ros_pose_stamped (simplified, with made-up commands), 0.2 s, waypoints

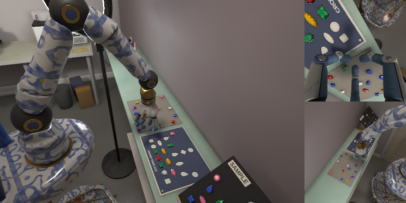R 434 -132 873, -1 -1 -100, 1 100 -1, 23, tips 0 -20 132, 17 10 133, -17 9 132. Base. Camera 43 -568 1467, 55 58 -60, 73 -68 1
pose: {position: {x: 0.4340, y: -0.1322, z: 0.8727}, orientation: {x: -0.003, y: -1.000, z: 0.003, w: 0.004}}
gripper: {position: 0.0230}
thumb: {thumb_x: 0.0000, thumb_y: -0.0197, thumb_z: 0.1322}
index: {index_x: 0.0171, index_y: 0.0096, index_z: 0.1325}
middle: {middle_x: -0.0168, middle_y: 0.0093, middle_z: 0.1320}
base: {forward: 0.0000, left: 0.0000, turn_left: 0.000}

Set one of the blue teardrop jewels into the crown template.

pose: {position: {x: 0.4564, y: -0.0870, z: 0.8705}, orientation: {x: -0.021, y: -1.000, z: 0.003, w: 0.004}}
gripper: {position: 0.0225}
thumb: {thumb_x: 0.0000, thumb_y: -0.0198, thumb_z: 0.1322}
index: {index_x: 0.0171, index_y: 0.0098, index_z: 0.1324}
middle: {middle_x: -0.0164, middle_y: 0.0092, middle_z: 0.1320}
base: {forward: 0.0007, left: 0.0000, turn_left: 0.000}
